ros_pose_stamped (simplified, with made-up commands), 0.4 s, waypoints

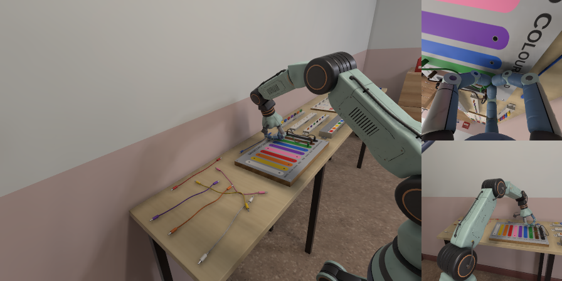R 505 -307 30, -19 -33 -92, 92 -38 -5, 5, tips 0 -10 132, 8 4 132, -10 6 132. Base. Camera 53 584 495, 66 -62 -42, -72 -69 -9
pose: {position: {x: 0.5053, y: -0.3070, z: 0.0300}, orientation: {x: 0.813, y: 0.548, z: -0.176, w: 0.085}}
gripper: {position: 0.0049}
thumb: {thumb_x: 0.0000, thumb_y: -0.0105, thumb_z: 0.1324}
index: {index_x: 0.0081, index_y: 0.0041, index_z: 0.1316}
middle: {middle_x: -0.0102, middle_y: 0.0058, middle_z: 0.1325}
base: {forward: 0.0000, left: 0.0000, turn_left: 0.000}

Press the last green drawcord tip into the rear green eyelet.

pose: {position: {x: 0.5054, y: -0.3072, z: 0.0286}, orientation: {x: 0.813, y: 0.548, z: -0.177, w: 0.085}}
gripper: {position: 0.0000}
thumb: {thumb_x: -0.0010, thumb_y: -0.0035, thumb_z: 0.1274}
index: {index_x: 0.0051, index_y: 0.0021, index_z: 0.1305}
middle: {middle_x: -0.0003, middle_y: -0.0023, middle_z: 0.1245}
